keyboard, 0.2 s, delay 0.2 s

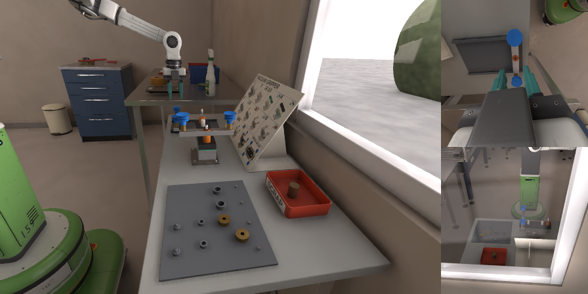R -199 233 965, 0 100 0, -96 0 -28, 38. Base. Camera 395, 2 45 89, 100 -3 0

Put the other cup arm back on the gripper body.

> f25 w2 e1
